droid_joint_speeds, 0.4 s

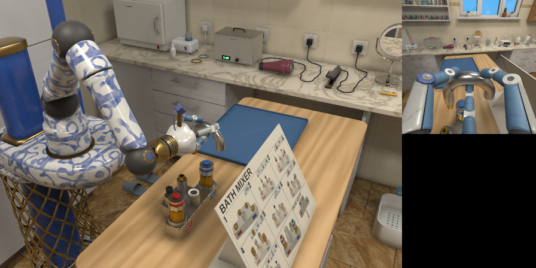R joints 22 38 6 106 76 89 -23, 525 110 289, 12 99 -11, 85 -16 -50, 36, tips 0 -28 146, 24 20 146, -16 10 150. Torso joints 589. Base. Camera 982 -667 810, -44 73 -52, 86 51 -2

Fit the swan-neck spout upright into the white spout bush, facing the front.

[0.06, 0.50, -0.02, -0.56, -0.25, 0.26, 0.01, 0.85, 0.000, 0.000, 0.000, 0.000, 0.000, 0.000, 0.000, 0.000, 0.000, 0.000, 0.000, 0.001, 0.000]
